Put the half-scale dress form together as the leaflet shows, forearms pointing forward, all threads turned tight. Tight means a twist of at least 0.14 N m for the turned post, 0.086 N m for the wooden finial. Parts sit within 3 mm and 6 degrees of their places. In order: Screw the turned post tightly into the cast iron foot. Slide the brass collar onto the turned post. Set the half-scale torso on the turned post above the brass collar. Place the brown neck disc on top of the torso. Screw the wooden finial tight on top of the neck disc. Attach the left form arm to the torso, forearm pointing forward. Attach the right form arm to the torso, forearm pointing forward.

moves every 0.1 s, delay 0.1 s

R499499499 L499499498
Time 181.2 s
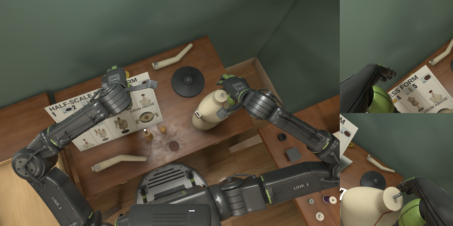C575 R547702318500600499468500595096t515488623i521606624m504606625r487607622l472604602e619667255 L457687321500600500532500405096t515512623i521394624m504394625r487393622l472396602e404662258

R499497499 L499497499
R499491498e500494500 L499492499e501493500
R499484498e501487500 L499484498e500485500
R500478499e500480500 L499478498e500479500
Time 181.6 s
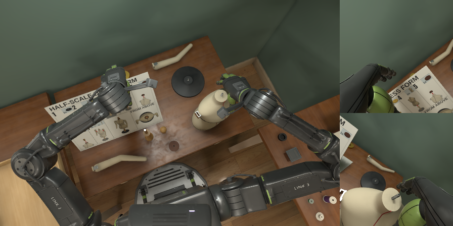C575 R547700318499600499468501595096t515488623i521606624m504606625r487607622l472604602e619666255 L457685321500600499532499405096t515512623i521394624m504394625r487393622l472396602e404661258

R499474499e500477499 L499474499e502477500
R499475499e500478499 L499476499e502479500
R499478499e500481500 L500479498e501480501
R499480498e501482500 L500480498e500480501
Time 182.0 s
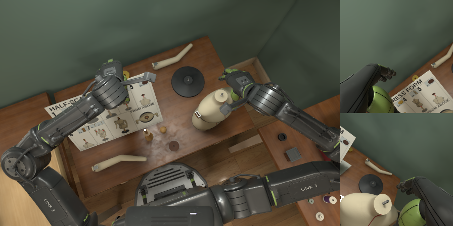C575 R547689318500600499468501595096t515488623i521606624m504606625r487607622l472604602e619656254 L457675321500600499533499405096t515512623i521394624m504394625r487393622l472396602e404652258

R500478498e501480500 L500478499e501479501
R500476499e500478500 L499477499e501478500
R499478499e500480500 L499478498e500479500
R499480498e500481500 L499479498e500480500
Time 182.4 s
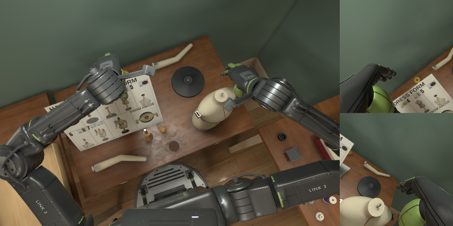C575 R547680318500600499468501595096t515488623i521606624m504606625r487607622l472604602e619647254 L457665321500600499532499405096t515512623i521394624m504394625r487393622l472396602e404642258

R499479498e500481500 L499479498e500480501
R499478499e500480501 L499479498e500480501
R499482499e501482501 L499482498e499481501
R499488498e502488501 L499488499e499485501
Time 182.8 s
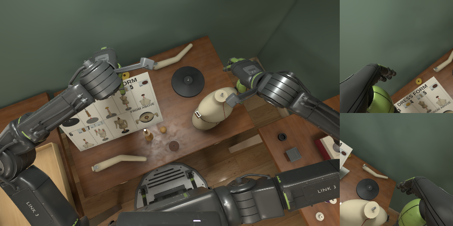C575 R547671318499600499468501595096t515488623i521606624m504606625r487607622l472604602e619638254 L457657321500600499532499405096t515512623i521394624m504394625r487393622l472396602e404634258

hold
hold
hold
hold
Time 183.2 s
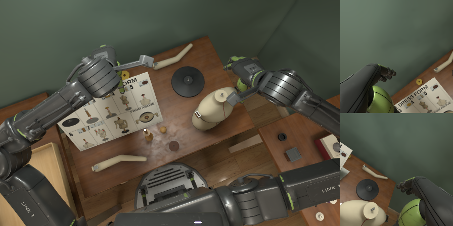C575 R547670318499600499468501595096t515488623i521606624m504606625r487607622l472604602e619635255 L457655321500600499532499405096t515512623i521394624m504394625r487393622l472396602e404630258

hold
R499498499
Lr500502501
Li501500500m501500500r500525500l501510505
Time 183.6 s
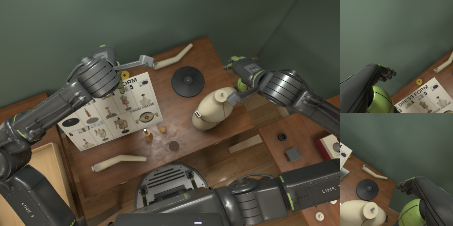C575 R547670318499600499468501595096t515488623i521606624m504606625r487607622l472604602e619635255 L457655321500600499532499405096t515512623i521394624m504394625r487393622l472396602e404630258

Li502500500m502500500r501555484l504540505
Li502500500r502558458l507562483
Lr502536446l506550456
Lr501512464l503522457
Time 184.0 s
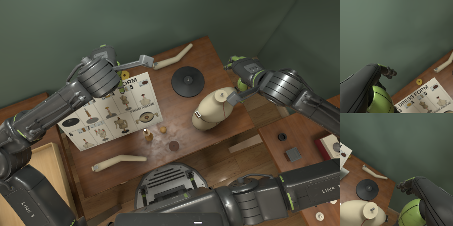C575 R547670318499600499468501595096t515488623i521606624m504606625r487607622l472604602e619635255 L457655321500600499533499405096t515512623i523395624m506394625r489456592l478452597e404630258

Lr501501486l500502475
Lr500499497l500500494
Lr500500498l501500498
Rr500498500 Ll501500498
Ri501500500m501500500r500475500l501490505
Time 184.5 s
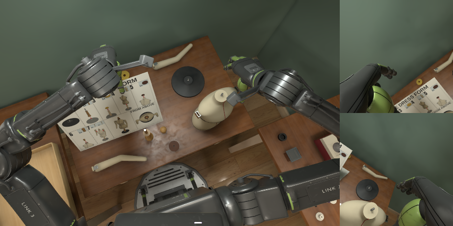C575 R547670318499600499468501595096t515488623i521606624m504606625r487607622l472604602e619635255 L457655321500600499532499405096t515512623i523394624m506394625r490459567l479462562e404630258

Ri502500500m502500500r501445484l504460505
Ri502500500r502442458l507438483 Ll500499499
Rr502464448l506450456
Rr501489463l503478457
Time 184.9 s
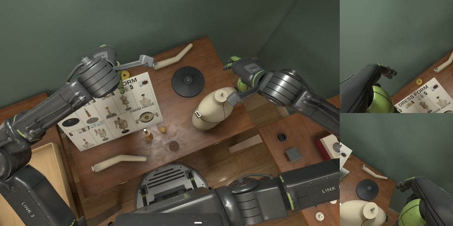C575 R547670318499600499468501595096t515488623i523605624m506606625r488551603l476561606e619635255 L457655321500600499532499405096t515512623i523394624m506394625r490460566l479461560e404630258

Rr501499485l500499478
Rr501500496l501500494
Rl501500498 B500500501
Rr500500499 B502498508
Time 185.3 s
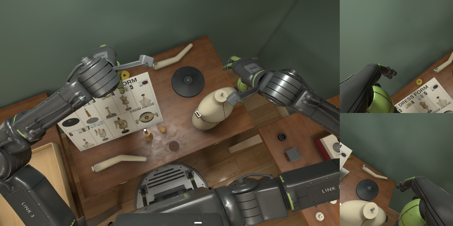C575 R547670318499600499468501595096t515488623i523606624m506606625r490540567l479539563e619635255 L457655321500600499532499405096t515512623i523394624m506394625r490460566l479461559e404630258

Rl500500498 B504495520
Rl500500498 B507491534
B509488547
Rl500500499 B512486557
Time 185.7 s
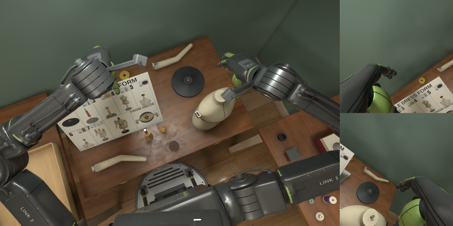C575 R542669322500600499463500593096t515488623i523606624m506606625r490540566l479539561e618635264 L451655320500600500538500407096t515512623i523394624m506394625r490460566l479461559e402630255

B514484564
L499499498 B515483570
B515482573
B516482574
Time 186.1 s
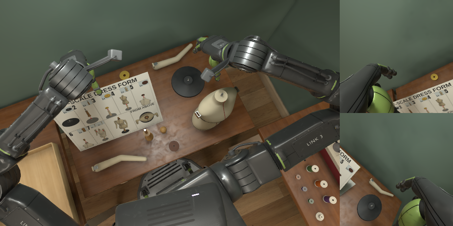C575 R523670336500600499446501584096t515488623i523606624m506606625r490540566l479539560e608635293 L435655317500600499555499416096t515512623i523394624m506394625r490460566l479461559e399630243

B516483572
B514484567
B512486559
B510488549
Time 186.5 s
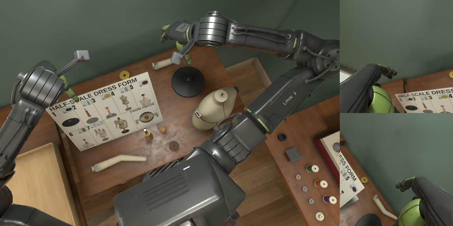C575 R499670348500600499429501570096t515488623i523606624m506606625r490540566l479539560e591635323 L417655310500600499572499430096t515512623i523394624m506394625r490460566l479461559e398630229

B508491537
B505494525
B502497512
hold
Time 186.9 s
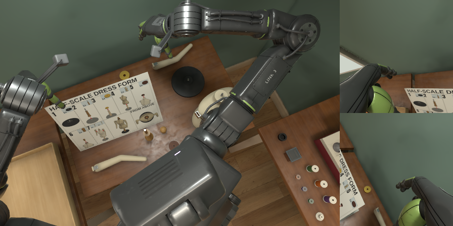C575 R484670351500600499421501561096t515488623i523606624m506606625r490540566l479539560e579635338 L407655304501600500579499439096t515512623i523394624m506394625r490460566l479461559e398630221

hold
hold
hold
hold
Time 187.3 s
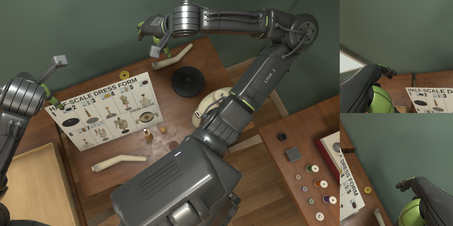C575 R484669351500600499420500561096t515488623i523606624m506606625r490540566l479539560e579635339 L408655303500600500580500440096t515512623i523394624m506394625r490460566l479461559e398630221

R498507490500491500500t500509501i500488501m500491500
R496516480500481500500t500512501i500485501m500488500
R494524472500471500500t500514501i501487500m500488500
R492529466500465500500t500512500i501489500m500488500
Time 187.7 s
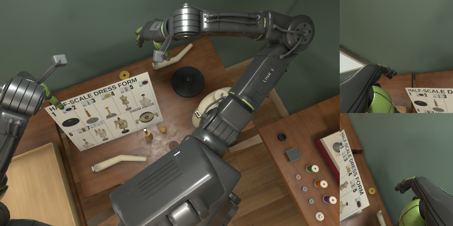C575 R483673347500600499413501549086t515496624i523594626m506598625r490540566l479539560e579640341 L407655303500600500580499440096t515512623i523394624m506394625r490460566l479461559e398630221

R490533462500461500500t500512500i500488500m500488500
R490535460500459500500t500512500i500488500m500488500
R490534460500459500500t500511500i500495500m501488500
R490533461500459501500t500503500i500496500m501495500
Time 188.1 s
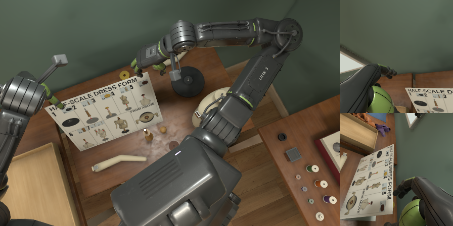C575 R480688332501600499400501494055t515511624i524579625m506583625r490540566l479539560e577648345 L407655303500600500580499440096t515512623i523394624m506394625r490460566l479461559e398630221

R490534461500459501500t500502500m500496500e464462509
R490535460500459500500e448460512
R489535461500460500500t501511498i499495499m500494498r500500498l500501498e439476517
R489534462500461501500t500503500i500498500m500498500r499500500l500501499e436495519 L500499498
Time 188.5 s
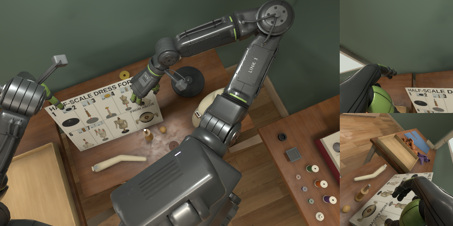C575 R476703315501600500422501437045t515516624i524576625m506576625r490540566l479539560e562632348 L407655303500600500580499440096t515512623i523394624m506394625r490460566l479461559e398630221

R490533463499461501500i500501500m500501500r500500501e434507517
R491532462499461500500
R493528465499466500500t500498500
R494522472499473501500
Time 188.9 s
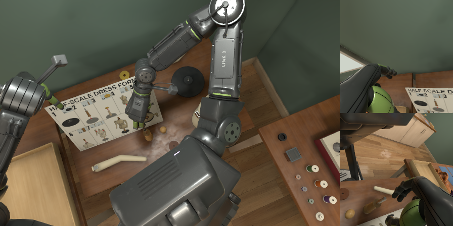C575 R472718300501600500470501405041t515519624i523575625m506575625r490540566l478540559e532632354 L407655303500600499580499440096t515512623i523394624m506394625r490460566l479461559e398630221

R496513483500484501500
R499504493500494501500
hold
hold
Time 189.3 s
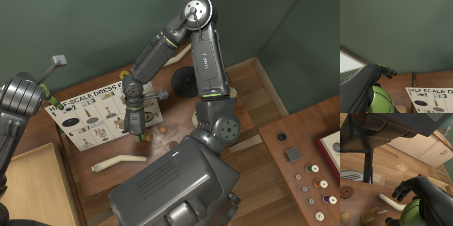C575 R470724292500600500497500400042t515518624i524575625m506575625r490540566l479540559e518636354 L407655303500600500580499440096t515512623i523394624m506394625r490460566l479461559e399630221

hold
hold
hold
R500499498
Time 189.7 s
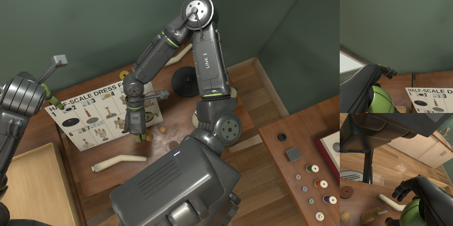C575 R470724292500600500496500400042t515518624i524575625m506575625r490540566l479540559e518637354 L407655303500600500580499440096t515512623i523394624m506394625r490460566l479461559e399630221

hold
hold
hold
R500502499 L501502499
R500509499e498509500 L500509499e500510501
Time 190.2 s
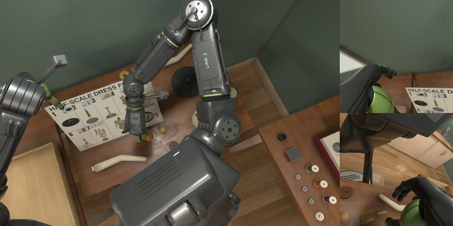C575 R470724292500600500496500400042t515518624i524575625m506575625r490540566l479540559e518637354 L407655303500600500580499440096t515512623i523394624m506394625r490460566l479461559e399630221

R500517499e499517500 L500517498e500519500
R501523499e499524500 L500523498e499524500
R501522499e498523500 L501522498e499523500
R500521499e498521500 L501521498e499521500
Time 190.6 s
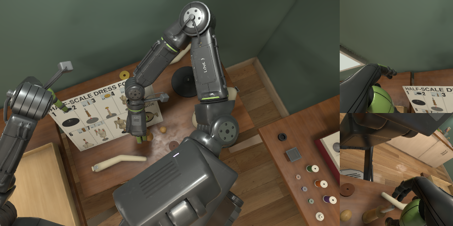C575 R470733292500600500496500400042t515518624i524575625m506575625r490540566l479540559e517643354 L407663303501600500580499440096t515512623i523394624m506394625r490460566l479461559e398637221

R500518499e499520500 L500518499e500520500
R500516499e501520500 L500516499e501519501
R500510499e503516499 L500511499e502516501
hold
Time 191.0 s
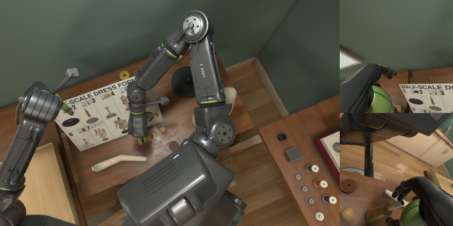C575 R470741292500600500496500400042t515518624i524575625m506575625r490540566l479540559e517652354 L407672303501600500580499440096t515512623i523394624m506394625r490460566l479461559e398645221

R501499498 L501498498
hold
hold
hold
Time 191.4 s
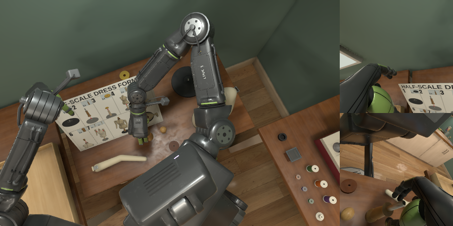C575 R470741292500600500496500400042t515518624i524575625m506575625r490540566l479540559e518654354 L407672303500600500580499440096t515512623i523394624m506394625r490460566l479461559e399647221

R501505499
R502510499
R502513499
R502515499t500505500i500496500m500496500
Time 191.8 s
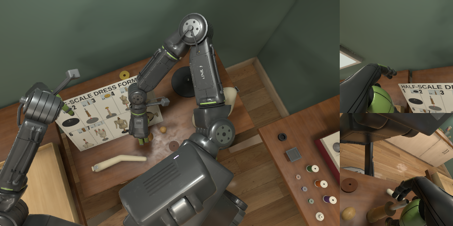C575 R471744292500600500496500400042t515518624i524575625m506575625r490540566l479540559e517655355 L407672303500600500580499440096t515512623i523394624m506394625r490460566l479461559e399647221

R501514499
R500510500t500505500i500496500m500496500e491501498
R500505499t500504500i500496500m500496500e493498498
Rt500504500i500496500m500496500e497500499
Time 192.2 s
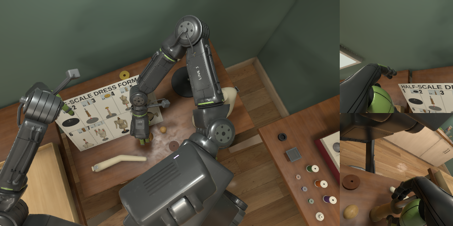C575 R471750292500600500496500400033t515523624i523571625m506571625r490540566l479540559e514657355 L407672303500600500580499440096t515512623i523394624m506394625r490460566l479461559e399647221

Ri500496500m500496500
Rt500504500i500496500m500496500
Rt500504500i500496500m500496500
Rt500504500i500496500m500496500
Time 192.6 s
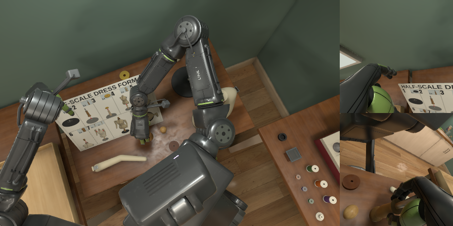C575 R471750292500600500496500400023t515527624i523566625m506566625r490540566l479540559e514657354 L407672303500600500580499440096t515512623i523394624m506394625r490460566l479461559e398647221

Rt500504500i500495500m500496500
Rt500499500i500501500m500496500
Ri500501500m500496500
Rt500503499i500498499m500501500
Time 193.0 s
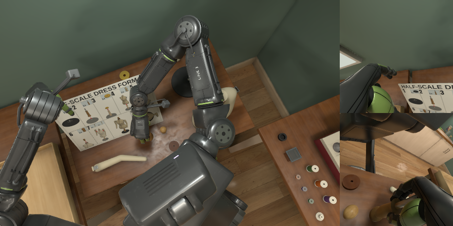C575 R471750292500600500496500400020t515528625i524564626m506561625r490540566l479540559e514657354 L407672303500600500580499440096t515512623i523394624m506394625r490460566l479461559e398647221

Rt500509498i500495499m500499499r500500499
Rt500513497i499494498m500497498r500500497l500500497
R501499499t501511498i499495499l501500497
R501499498t501509498i499494499r500500497
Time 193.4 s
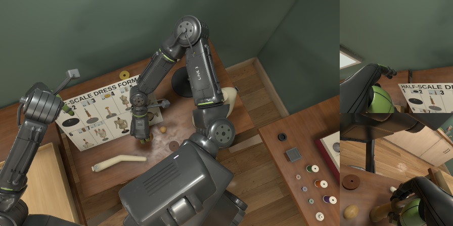C575 R471750292500600500496500400017t515530624i524563625m506562625r490540564l478540558e514657354 L407672303500600500580499440096t515512623i523394624m506394625r490460566l479461559e398647221

Rr500500497l501501498
R501499499500500499500r500500497l500500498
Rt502509498r500500497l500500498
Rr500500497l500500498
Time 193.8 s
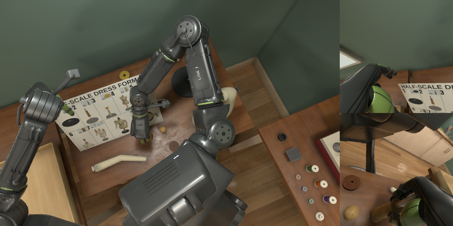C575 R471750292501600499496500400017t515530624i524563626m506562625r490540561l479540555e514657354 L407672303500600500580499440096t515512623i523394624m506394625r490460566l479461559e398647221

R500497499 L500497499
R500491499r500501498l500501498e500492500 L501491499e500492500
R500482498e500484500 L501482498e500484500
R500475498e501478500 L501475498e500479501
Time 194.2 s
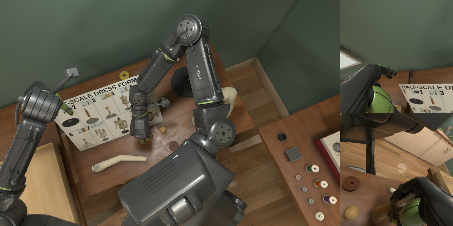C575 R471747292501600499496499400017t515530625i524563626m506562625r490541558l479541552e514656354 L407669303500600500580499440096t515512623i523394624m506394625r490460566l479461559e399646221

R500474499t501510497r499501499l500501499e502477500 L500474498e501478501
R500476499t502511497i499493498m500495498e502479500 L500477499e500479501
R501479499t502512497r500501499e501481500 L501480499e500481501
R501481499t502513496i498492497m499494498r500501499e500482500 L501481499e500482500
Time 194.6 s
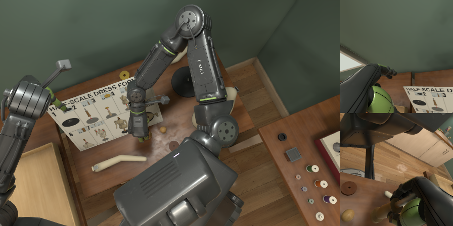C575 R471737292501600499496499400017t515530624i524563626m507561625r490542557l478542551e515646354 L407659303500600500580499440096t515512623i523394624m506394625r490460566l479461559e399636222

R500486499e497485500 L501486498e498484500
Rr500501499e496492501 Le498491500
Rm500495498
hold
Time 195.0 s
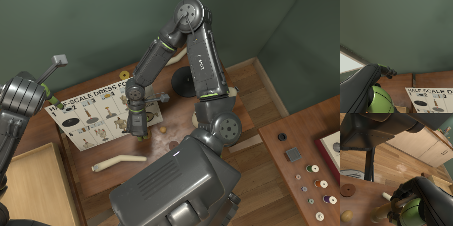C575 R471732292501600500496500400017t516530624i523563625m506561625r490543556l478542551e514639354 L407655303500600500580499440096t515512623i523394624m506394625r490460566l479461559e399629221

hold
L501497498
R504497501
R512493510500502500500
